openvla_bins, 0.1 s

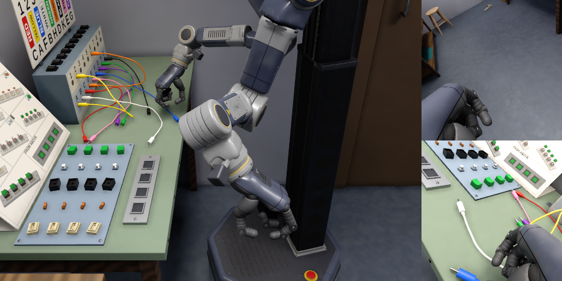R -130 -115 1383, 14 91 40, -88 30 -37, 10, tips 17 29 106, 18 64 107, 7 44 74, -10 40 66, -21 39 60. L 94 178 734, -5 92 39, -100 -6 3, 10, tips 18 -29 106, 18 -65 107, 6 -43 74, -10 -40 66, -22 -39 59. Base. Camera 1531, -4 -81 -58

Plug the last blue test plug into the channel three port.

128 128 128 128 128 128 26 128 128 128 128 128 128 128 128 128 128 128 128 128 128 128 128 128 128 128 128 128 27 128 128 128 128 128 128 128 128 128 128 128 128 128 128 128 128 128 128
